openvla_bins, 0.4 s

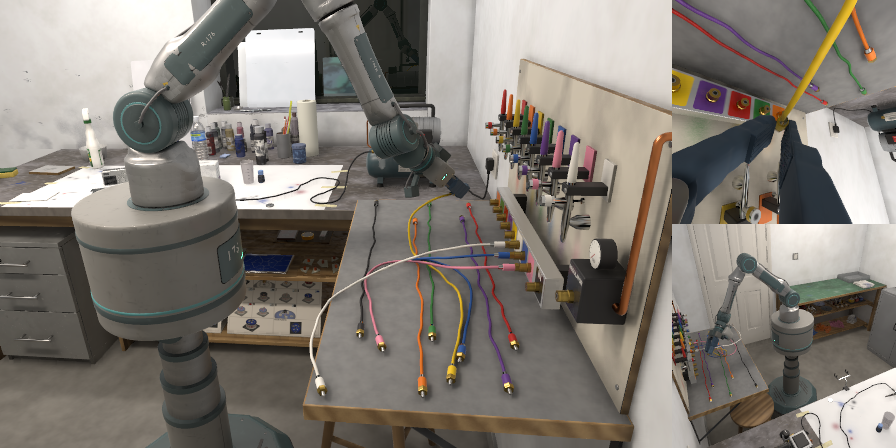R 280 -86 1140, 67 35 66, -43 -55 72, 12. Base. Camera 1363, -4 -92 -38

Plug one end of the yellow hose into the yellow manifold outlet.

138 179 77 131 201 157 25 128 128 128
